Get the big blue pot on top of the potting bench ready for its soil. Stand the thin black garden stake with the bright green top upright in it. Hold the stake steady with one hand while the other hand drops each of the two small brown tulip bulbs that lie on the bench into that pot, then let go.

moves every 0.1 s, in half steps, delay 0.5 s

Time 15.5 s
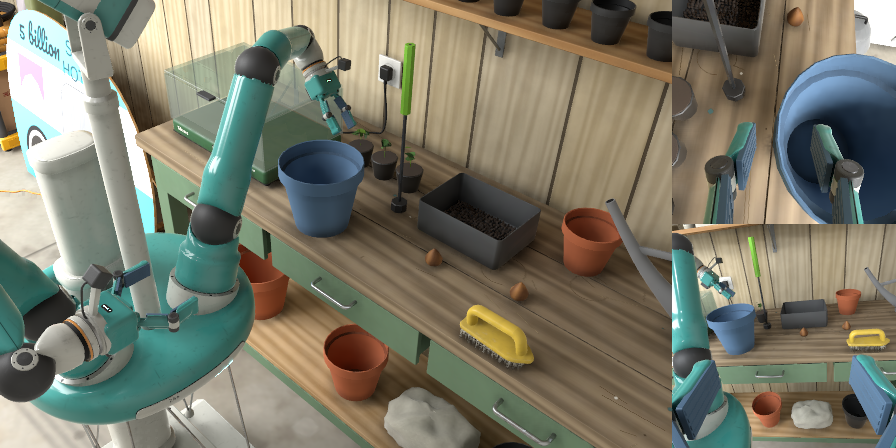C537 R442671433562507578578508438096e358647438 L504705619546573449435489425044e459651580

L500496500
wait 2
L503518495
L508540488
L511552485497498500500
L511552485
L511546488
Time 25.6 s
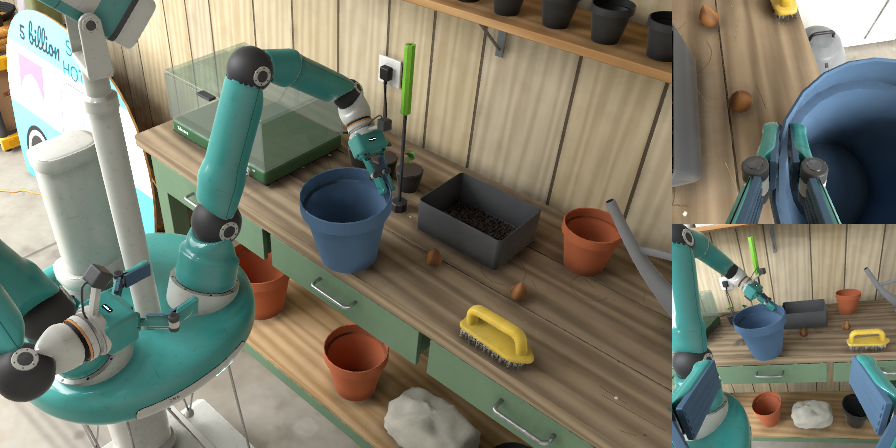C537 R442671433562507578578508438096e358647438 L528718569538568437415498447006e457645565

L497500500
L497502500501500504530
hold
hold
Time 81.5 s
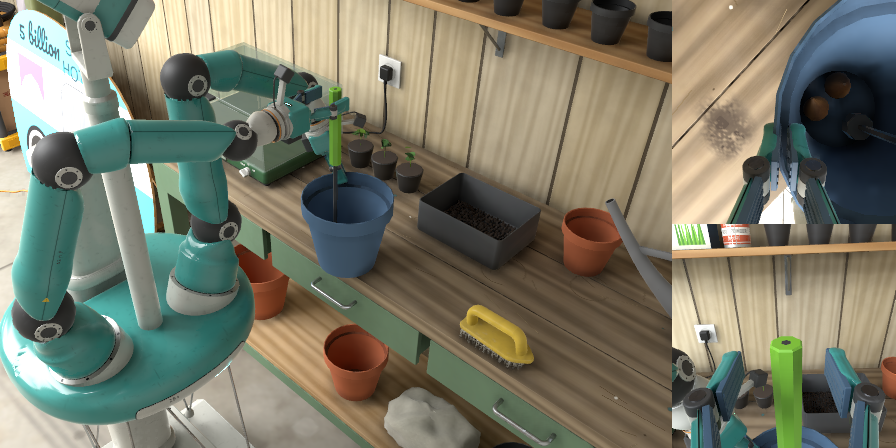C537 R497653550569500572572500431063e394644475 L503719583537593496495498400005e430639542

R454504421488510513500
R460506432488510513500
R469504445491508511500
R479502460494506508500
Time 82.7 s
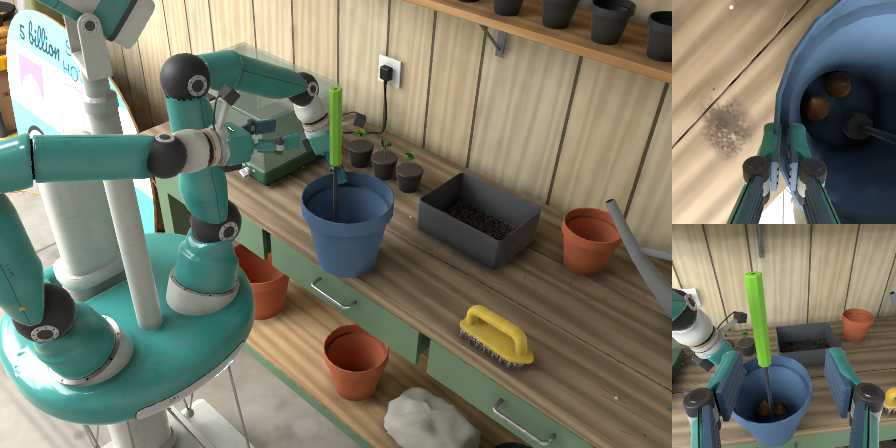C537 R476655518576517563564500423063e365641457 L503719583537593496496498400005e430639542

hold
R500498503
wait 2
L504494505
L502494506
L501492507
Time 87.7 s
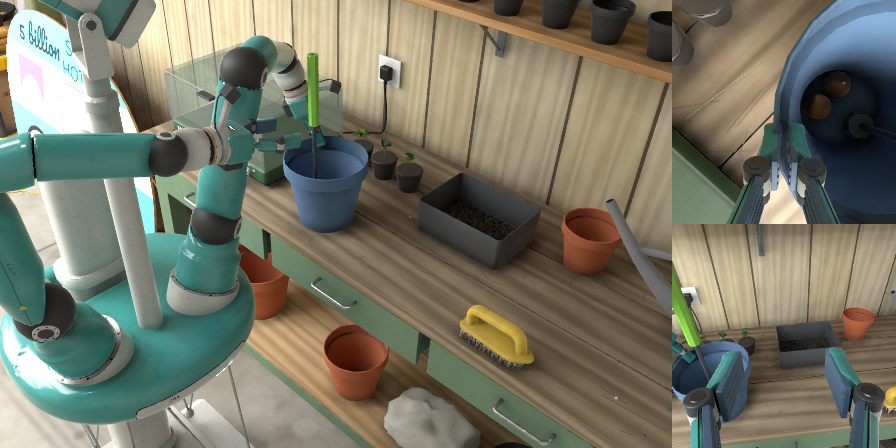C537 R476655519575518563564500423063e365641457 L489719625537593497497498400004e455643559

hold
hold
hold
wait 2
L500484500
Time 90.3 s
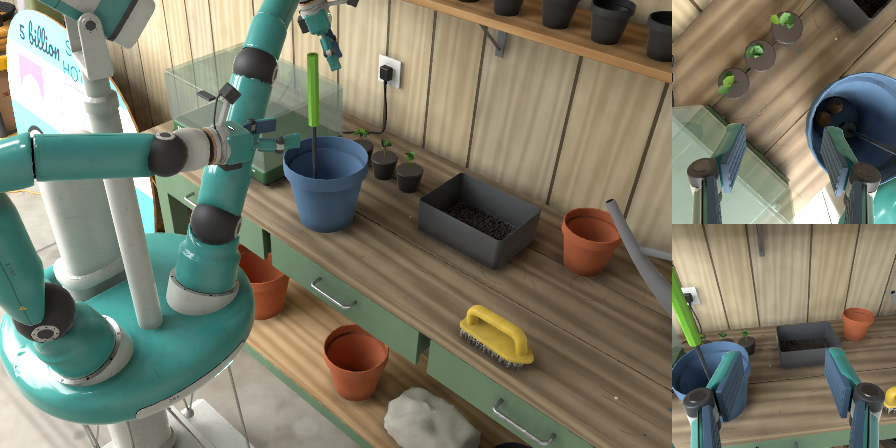C537 R476655519575518563564500423063e365641457 L499671639537593498497499400060e458651581

hold
hold
hold
hold
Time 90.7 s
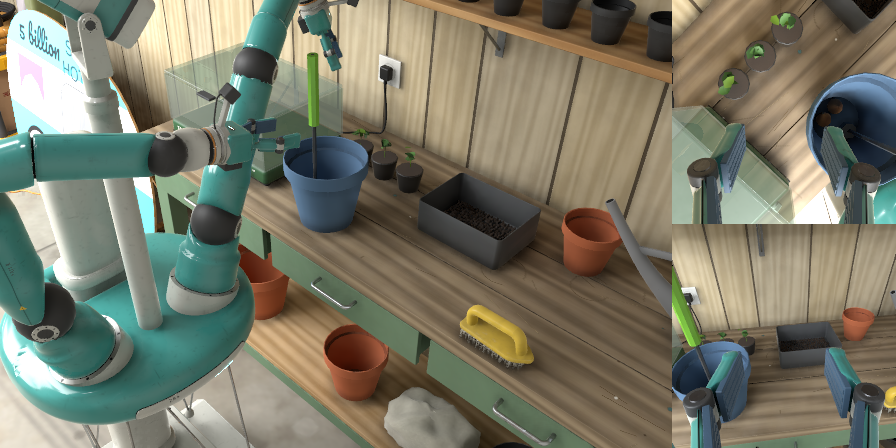C537 R476655519575518563564500423063e365641457 L499671639537593497497498400060e458652581

hold
hold
hold
hold
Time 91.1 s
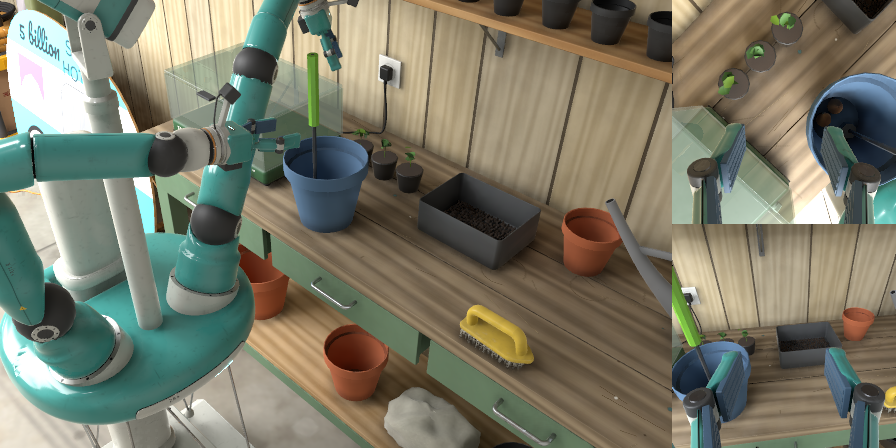C537 R476655519575518563564500423063e365641457 L499671639537593497497498400060e458652581

done
